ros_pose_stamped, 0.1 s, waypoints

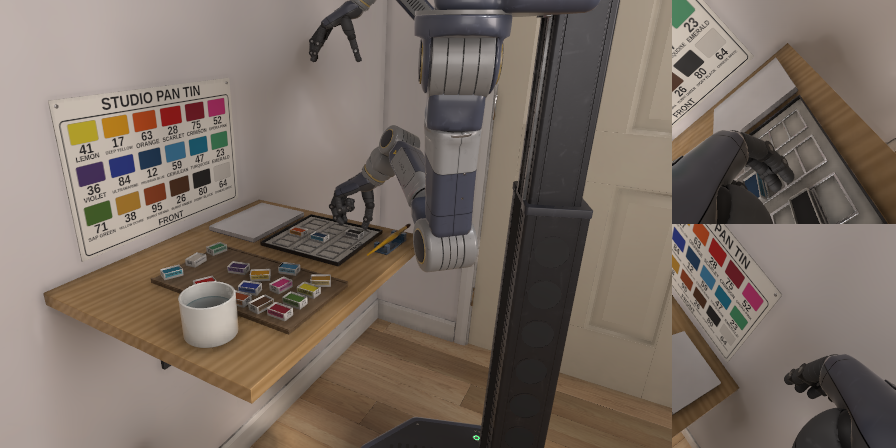R 366 -383 409, 0 0 -100, 100 0 0, 96, tips 15 -12 123, 21 106 124, 4 106 125, -13 107 122, -28 104 102. L 280 -153 48, 2 -1 -100, -94 35 -2, 44, tips 14 -16 124, 23 -75 125, 6 -75 125, -10 -41 59, -22 -41 53. Base. Camera 117 965 495, 17 -91 -37, -98 -18 0
right_pose: {position: {x: 0.3658, y: -0.3834, z: 0.4092}, orientation: {x: -0.707, y: -0.707, z: 0.000, w: 0.001}}
right_gripper: {position: 0.0960}
right_thumb: {thumb_x: 0.0149, thumb_y: -0.0120, thumb_z: 0.1231}
right_index: {index_x: 0.0211, index_y: 0.1056, index_z: 0.1242}
right_middle: {middle_x: 0.0039, middle_y: 0.1063, middle_z: 0.1253}
right_ring: {ring_x: -0.0126, ring_y: 0.1067, ring_z: 0.1216}
right_little: {little_x: -0.0281, little_y: 0.1044, little_z: 0.1022}
left_pose: {position: {x: 0.2803, y: -0.1533, z: 0.0477}, orientation: {x: -0.570, y: 0.822, z: -0.009, w: 0.005}}
left_gripper: {position: 0.0444}
left_thumb: {thumb_x: 0.0141, thumb_y: -0.0158, thumb_z: 0.1243}
left_index: {index_x: 0.0234, index_y: -0.0754, index_z: 0.1253}
left_middle: {middle_x: 0.0060, middle_y: -0.0751, middle_z: 0.1249}
left_ring: {ring_x: -0.0099, ring_y: -0.0407, ring_z: 0.0588}
left_little: {little_x: -0.0218, little_y: -0.0414, little_z: 0.0530}
base: {forward: 0.0000, left: 0.0000, turn_left: 0.000}

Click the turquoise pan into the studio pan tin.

right_pose: {position: {x: 0.3657, y: -0.3835, z: 0.4092}, orientation: {x: -0.707, y: -0.707, z: 0.000, w: 0.001}}
left_pose: {position: {x: 0.2982, y: -0.1399, z: 0.0577}, orientation: {x: -0.569, y: 0.822, z: -0.005, w: 0.005}}
left_gripper: {position: 0.0441}
left_thumb: {thumb_x: 0.0136, thumb_y: -0.0160, thumb_z: 0.1243}
left_index: {index_x: 0.0234, index_y: -0.0758, index_z: 0.1252}
left_middle: {middle_x: 0.0060, middle_y: -0.0757, middle_z: 0.1248}
left_ring: {ring_x: -0.0100, ring_y: -0.0404, ring_z: 0.0620}
left_little: {little_x: -0.0208, little_y: -0.0394, little_z: 0.0580}
